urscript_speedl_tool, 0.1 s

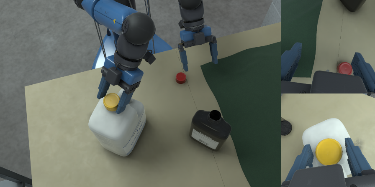R -139 736 330, -40 79 -47, -76 -1 65, 60. L 135 899 535, 16 74 -65, -97 0 -24, 94. Camera 1006, -7 90 43, 100 8 0

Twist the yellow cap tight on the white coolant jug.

speedl(in_tool([0.004, -0.001, 0.001, 1.18, 0.00, -1.52]), a=5) # right
rq_move(91) # right
speedl(in_tool([0.000, 0.000, 0.000, 0.00, 0.00, 0.00]), a=5) # left
rq_move(0) # left
